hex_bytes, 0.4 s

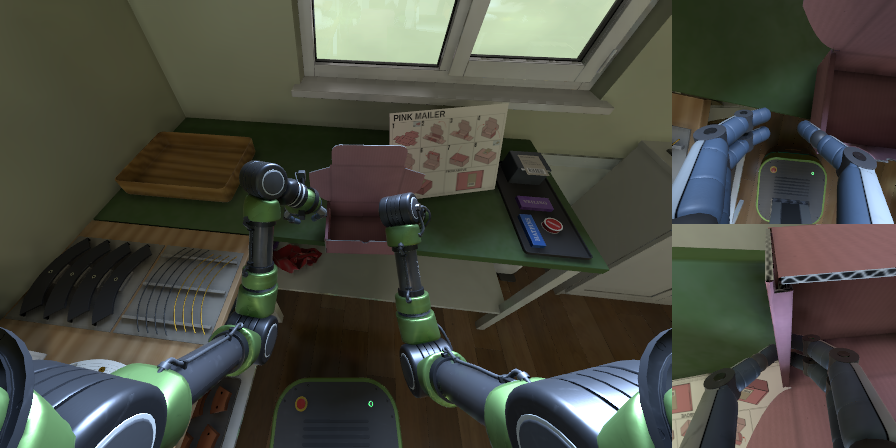R 204 630 495, -6 85 52, -100 -5 -2, 5, tips 0 -12 144, 12 10 146, -12 9 146. L -87 559 457, -5 94 34, 100 5 0, 29, tips 0 24 145, 12 -23 147, -12 -23 147. Base. Head 0 52. Camera 687, 0 79 61, 100 0 0

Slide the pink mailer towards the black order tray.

77D49882482A806824FFF800800800800800800800800800800800800800800800C31800800800800800800800800800800800800800800
